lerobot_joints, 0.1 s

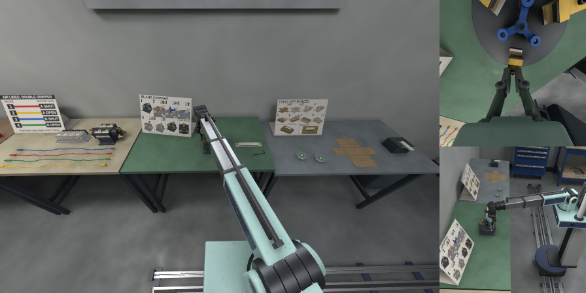R joints -21 91 154 154 0 -91 -111, 768 271 109, 0 0 -100, -75 -66 0, 8. Torso joints 691. Base. Head -1 47. Camera 35 169 821, 68 -1 -73, -2 -100 0
{"j1.pos": -20.7, "j2.pos": 91.2, "j3.pos": 153.7, "j4.pos": 153.7, "j5.pos": 0.0, "j6.pos": -91.1, "j7.pos": -110.7, "grip.pos": 8, "t1.pos": 691.3, "forward.pos": 0.0, "left.pos": 0.0, "turn_left.pos": 0.0, "pan.pos": -0.9, "tilt.pos": 46.8}

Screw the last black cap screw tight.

{"j1.pos": -20.7, "j2.pos": 91.2, "j3.pos": 153.7, "j4.pos": 153.7, "j5.pos": 0.0, "j6.pos": -91.1, "j7.pos": -74.6, "grip.pos": 0, "t1.pos": 691.4, "forward.pos": 0.0, "left.pos": -0.1, "turn_left.pos": 0.0, "pan.pos": -0.8, "tilt.pos": 46.8}
